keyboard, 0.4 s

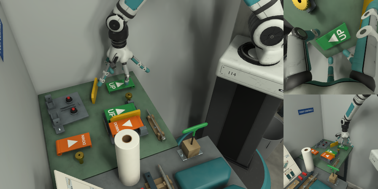R -90 686 852, 0 100 0, -42 0 91, 86, tips 0 -57 147, 108 -35 133, 28 39 147, -29 39 147, -109 -35 133. Base. Camera 754, 0 69 73, 100 0 0

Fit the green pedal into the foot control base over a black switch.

> d3 f9 w3 e4 x10 thumb 0 7 0 middle -1 -2 0 ring 1 -2 0
